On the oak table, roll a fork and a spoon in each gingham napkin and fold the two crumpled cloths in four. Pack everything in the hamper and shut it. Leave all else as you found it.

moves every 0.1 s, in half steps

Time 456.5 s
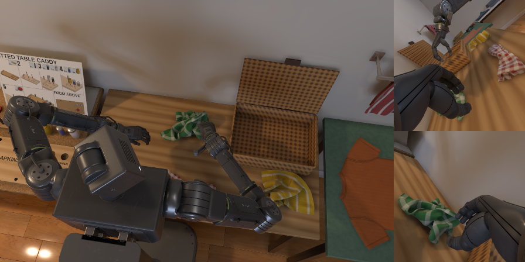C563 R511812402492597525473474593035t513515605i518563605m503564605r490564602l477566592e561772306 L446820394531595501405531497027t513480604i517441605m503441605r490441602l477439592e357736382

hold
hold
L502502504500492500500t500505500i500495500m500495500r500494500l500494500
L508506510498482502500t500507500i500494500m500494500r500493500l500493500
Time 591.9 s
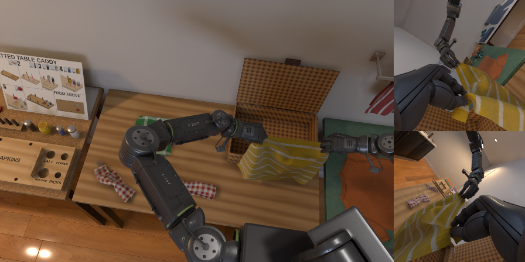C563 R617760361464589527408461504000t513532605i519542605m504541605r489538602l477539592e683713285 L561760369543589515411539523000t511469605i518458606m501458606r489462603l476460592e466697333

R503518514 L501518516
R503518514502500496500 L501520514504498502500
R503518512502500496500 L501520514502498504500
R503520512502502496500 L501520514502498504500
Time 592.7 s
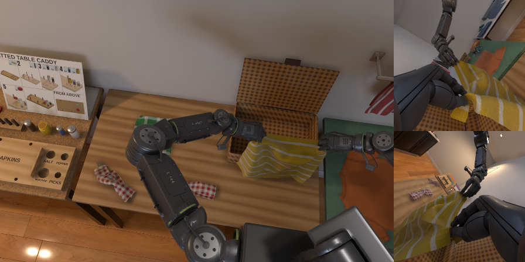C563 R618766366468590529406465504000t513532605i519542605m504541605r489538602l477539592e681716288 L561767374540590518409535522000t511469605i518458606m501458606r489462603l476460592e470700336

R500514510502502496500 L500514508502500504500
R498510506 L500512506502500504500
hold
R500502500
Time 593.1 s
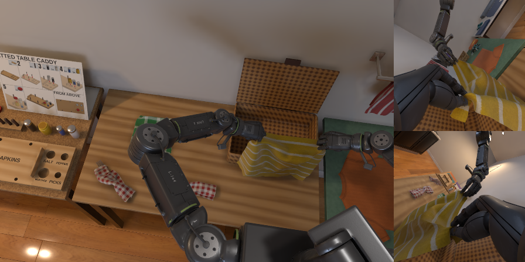C563 R618768368469591529406467505000t513532605i519542605m504541605r489538602l477539592e680717289 L561769376538591519409534523000t511469605i518458606m501458606r489462603l476460592e471700337

hold
hold
hold
R498500496
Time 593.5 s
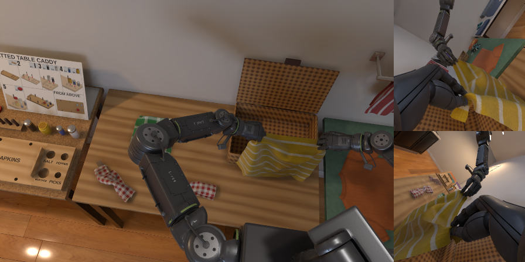C563 R618768368469591529406467505000t513532605i519542605m504541605r489538602l477539592e680717289 L561769376538591519408533523000t511469605i518458606m501458606r489462603l476460592e471700337

R498506492 L498504492
R497512480 L497512480
R492518448 L492520446
R486524411e526494449 L486524413
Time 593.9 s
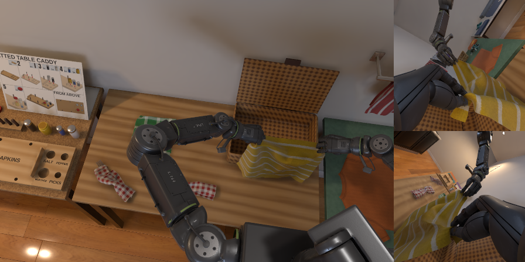C563 R617771364469591529406467505000t513532605i519542605m504541605r489538602l477539592e680717288 L561771372538591519408533523000t511469605i518458606m501458606r489462603l476460592e470701336

R483526383500500498500 L483528383500500502500
R480530371500500496500 L482530371500498504500
R480540371498500494500 L482540371
R480554377498500494500 L483552379500498506500
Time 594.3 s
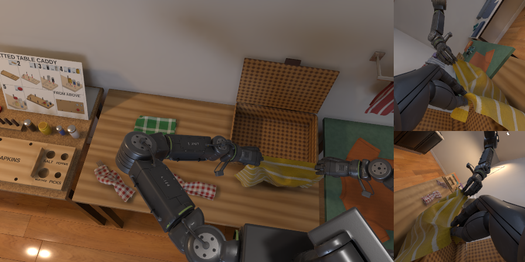C563 R615776344472591530405469505000t513532605i519542605m504541605r489538602l477539592e686715276 L558776352536591520408532522000t511469605i518458606m501458606r489462603l476460592e463702332

R483568387498502492500 L485568387500498508500
R483580395498502490500 L485580395500498510500
R484586403496502490500e503508478 L488588400498498510500
R484590407494502490500 L488592406497498512500
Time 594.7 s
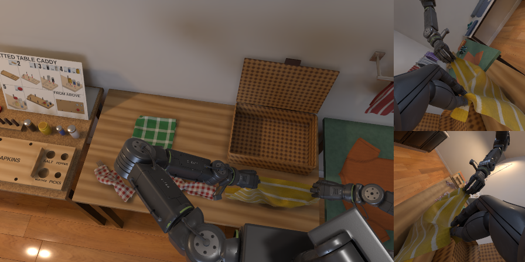C563 R612789328477593529404474507000t513532605i519542606m504541605r489538602l477539592e687716268 L556789336531593521406527521000t511469605i518458606m501458606r489462603l476460592e462708330

R484594413493502488500 L490592412497498512500
R486594419491502488500 L490594418497498514500
R487590429491502488500 L491592428497498514500
R489586438491502488500 L491586438497498512500
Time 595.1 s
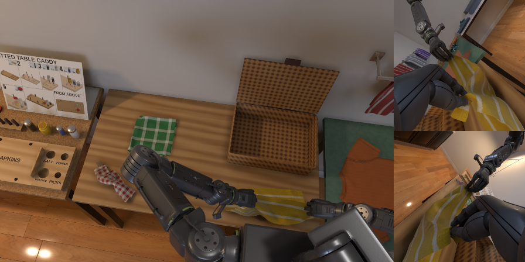C563 R610804315483595525402480510000t513532605i519542606m504541605r489538602l477539592e686720268 L554804323524595519404520519000t511469605i518458606m501458606r489462603l476460592e465718329

R492574452494502490500 L494574452496498510500
R494560466496502492500 L494560464498498508500
R497538478 L497538478
R499520488500500496500
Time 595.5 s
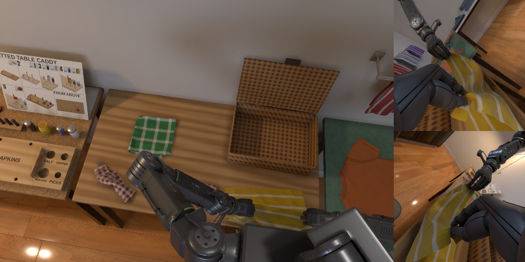C563 R610814310487597523402484511000t513532605i519542606m504541605r489538602l477539592e684724271 L553814318520596518403516518000t511469605i518458606m501458606r489462603l476460592e467726328

hold
hold
hold
hold
R498498498
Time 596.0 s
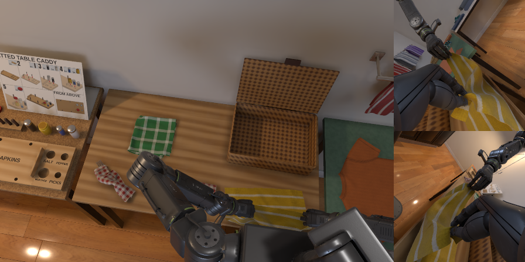C563 R610814310487597523402485511000t513532605i519542606m504541605r489538602l477539592e684724272 L553814318519596518403516518000t511469605i518458606m501458606r489462603l476460592e468727328

hold
hold
hold
hold
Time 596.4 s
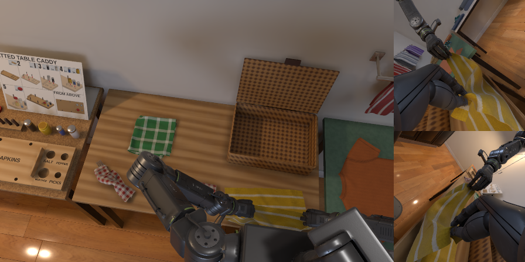C563 R610814310487597523402485511000t513532605i519542606m504541605r489538602l477539592e684724272 L553814318519596518403516518000t511469605i518458606m501458606r489462603l476460592e468727328

R498500508 L498504506500498502500
R497504522500498498500e493504518 L497508516
R498508536e489506529 L495514528500496504500
R496512548500496496500e485512533 L494518538500494506500
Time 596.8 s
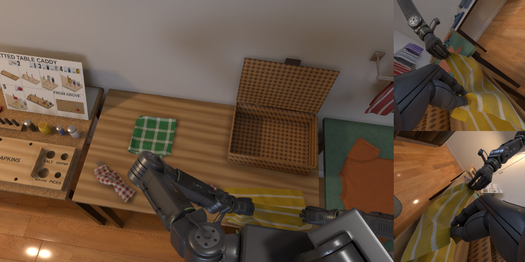C563 R609815313488597523402485510000t513532605i519542606m504541605r489538602l477539592e683724274 L553816321518597518402515516000t511469605i518458606m501458606r489462603l476460592e468727328

R496514552500496496500 L494522542500492506500
R496516554500496494500 L496524544502492506500
R498520552 L498526542502494504500
R496522550500498496500 L498528542502494504500
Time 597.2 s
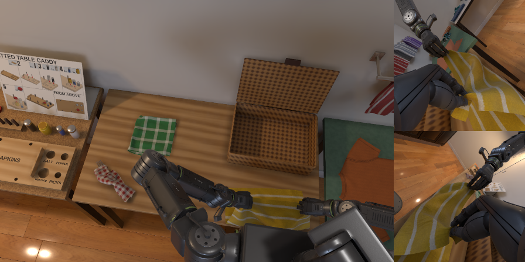C563 R609818322490597522401488508000t513532605i519542606m504541605r489538602l477539592e680727279 L552820328514597519401512513000t511469605i518458606m501458606r489462603l476460592e470727330

R496526550500498496500 L498530540
R496528548500498496500 L498530540500496504500
R496532548500496496500 L498530540500496504500
R496532546502496496500 L498532538500496504500
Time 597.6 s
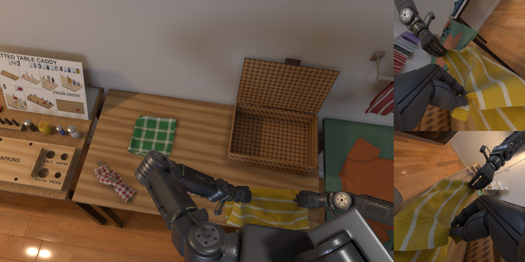C563 R609823330491597521401490506000t513532605i519542606m504541605r489538602l477539592e676732283 L552825335512597520401510510000t511469605i518458606m501458606r489462603l476460592e473730330

R498534544502498494500 L498534536500496504500
R498538542500498494500 L498536534500496504500
R496540540 L498538534500496504500
R496542538498498496500 L497540532498496504500
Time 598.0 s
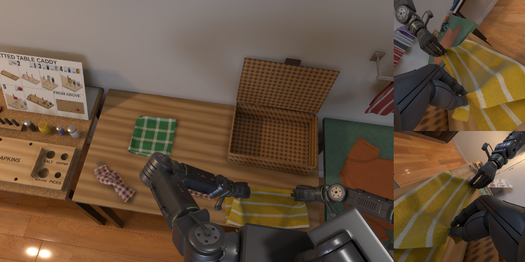C563 R608829337494598521400492505000t513532605i519542606m504541605r489538602l477539592e671737287 L552831341509598520401508508000t511469605i518458606m501458606r489462603l476460592e476733330

R496546534498500496500e457534526 L499540530498496504500
R497546532498500494500 L497542526498496504500
R497548528498498496500 L499544524498498504500
R497550526498498496500 L497546522496498504500
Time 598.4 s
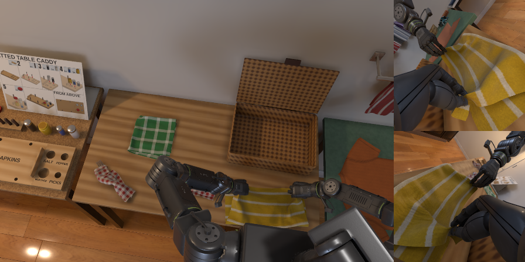C563 R608837343495598519400495504000t513532605i519542606m504541605r489538602l477539592e664743291 L551838345507598518400506507000t511469605i518458606m501458606r489462603l476460592e480738329

R497548520496498496500 L499544518496498502500
R497546516 L499540514496496502500
R497538514496498498500 L499534512
R498530510 L498526508498498502500
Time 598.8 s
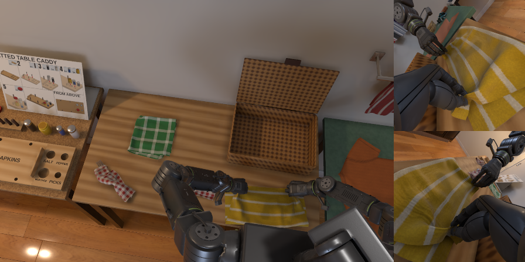C563 R608844346496599516400496503000t513532605i519542606m504541605r489538602l477539592e657749293 L551845348505599516400505505000t511469605i518458606m501458606r489462603l476460592e484743327

R498518506498500498500 L500516504
R500508502500500498500
hold
hold
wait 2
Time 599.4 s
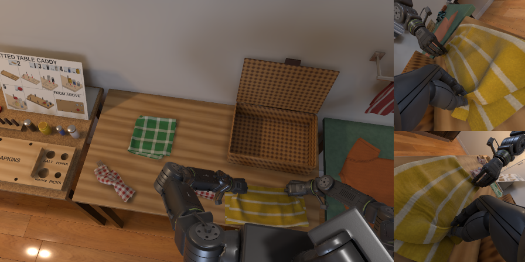C563 R608846346497599516400496503000t513532605i519542606m504541605r489538602l477539592e654751294 L551846348505599516400504505000t511469605i518458606m501458606r489462603l476460592e485744326

R502500498l500501500 L496500498m503509495
R504500498t502517492i498494497m500500499r500507502l499504500 L494500498t504480491i499508496m502502497r499493501l498494501
R506500498t500496499i500511501m500510500r499519502l497519502 L492500498t502502498i500488501m501487500r498482501l497483502
R508498498t500481500i500519500m500521500r499526501l498525501 L492498498t501518500i500477501m500478500r500473500l500475501
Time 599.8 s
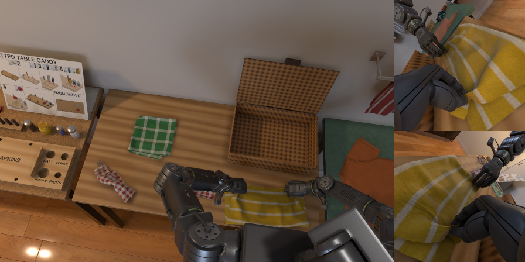C563 R609846346497599516400497503001t513533603i519547606m503546605r488549604l475549593e654751294 L550846349505599516400504505003t512468604i517453606m503451605r488451603l474450593e485744326

R508498498t500477500i499521499m500524500r500519499l501524499 L492498498t501522500i500477500m501481500r501481499
R508498498i499517499m500517500r502509498 L492498498t500519500m501487499r502491499l502488499
R508498498t500492500m500508500r501506499 L490500500t500508499m500494499r501494499l502493498
R508498498i499503500 L490500498l501496499
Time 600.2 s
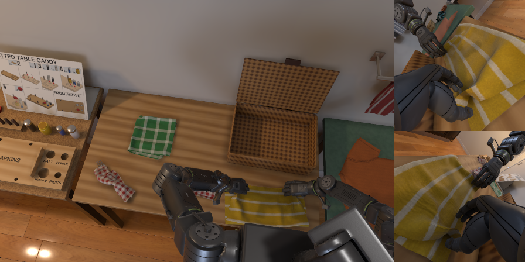C563 R610846346497599516400497503043t512511604i518567605m503567605r489565602l477568592e654751293 L549846349505599516400504505042t512488604i517433606m503434605r490435602l476433592e484744326

R508498498l500501500 L490498500
R508498498 L492498498
R508498498 L492498498
R508498498 L492498498
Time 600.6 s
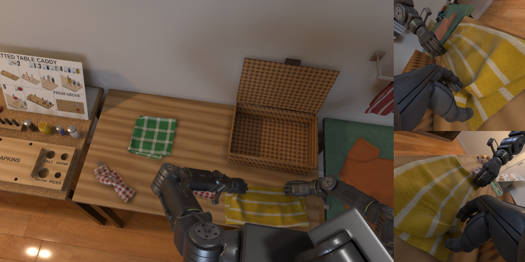C563 R611846346497599516400497503042t513512605i517567605m503567605r489567602l477569592e655751293 L548846349505599516400504505043t512489604i517433606m503433605r490433602l477431592e483744326

R506498498 L492498498
R506498498 L492498498
R508498498 L492500498
R508498498 L492500498
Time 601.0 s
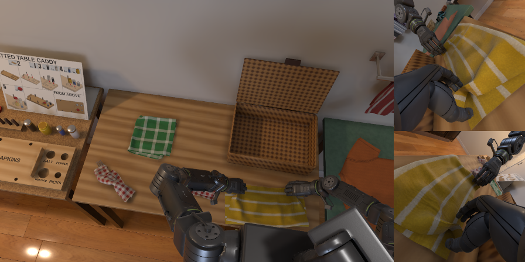C563 R612846346497599516400497503042t513512605i517567605m503567605r489567602l477569592e655751292 L547846349505599516400504505043t512489604i517433606m503433605r490433602l477431592e482744325

hold
hold
L498498498
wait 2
R500490500 L498484498
